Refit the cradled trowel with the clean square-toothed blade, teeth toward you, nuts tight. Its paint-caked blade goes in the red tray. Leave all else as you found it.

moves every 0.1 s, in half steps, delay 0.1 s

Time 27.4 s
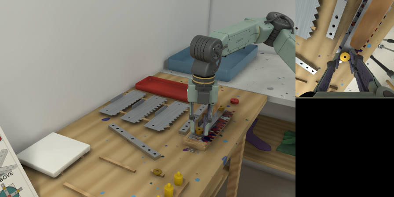C526 R537624456500600500600500502026e606563515

R503500500500390500500
R503500500500390500500
R503500500501390498500e484544508
R503500500501388498500
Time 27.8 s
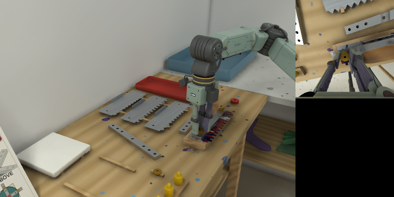C526 R537624456500600500566500575025e604572517

R502500501500388500500e497510500
R502500501500390500500
R502500501501388498500e500498500
R502500501501390498500e501490498
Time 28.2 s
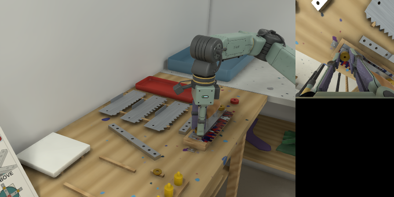C526 R537624456500600500489500599025e602578518

R502500501500390500500
R502500501500390500500e500500500
R500500500500388500500e500498500
R499500502500390500500e501494498
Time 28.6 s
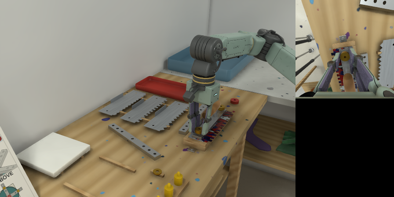C526 R537624456500600500419500558025e602578518

R499500502500390500500e501494498
R500500500500388500500e500500500
R500500500500388500500e500498500
R500500500500390500500
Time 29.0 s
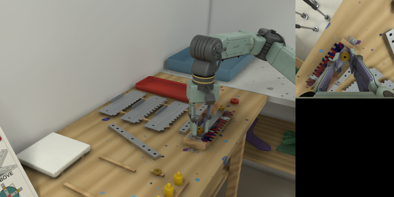C526 R537624456500600500402500479025e602577518

R500500500500390500500e500500500
R500500500500390500500e503494500
R500500500500390500500e500500500
R500500497500390500500e500496500
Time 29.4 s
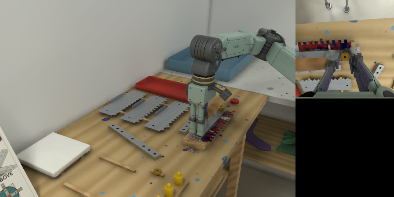C526 R537624457500600500449500414025e602577518

R500500497500388500500
R501500498500390500500
R500500500500398500500
R500500500500438500500
